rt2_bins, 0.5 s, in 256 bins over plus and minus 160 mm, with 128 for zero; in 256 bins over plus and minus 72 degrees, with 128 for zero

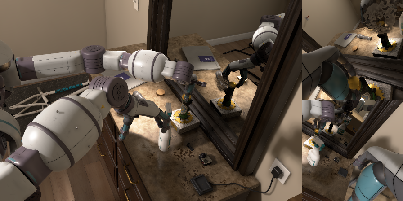R 578 -384 1324, 0 0 -100, 100 0 0, 119, tips 21 -14 152, 30 130 154, 6 130 155. L 964 -40 1104, 3 3 -100, -65 -76 -4, 38, tips 22 -25 154, 30 -84 155, 5 -84 155. Base. Camera 314 -1003 2052, 32 68 -66, 92 -38 5

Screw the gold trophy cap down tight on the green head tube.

0 128 128 128 128 128 128 0 128 128 128 128 128 128 128 128 128 128 127 128 128 128 111 157 128 134 128 128 123 128 128 123 128 128 128 128
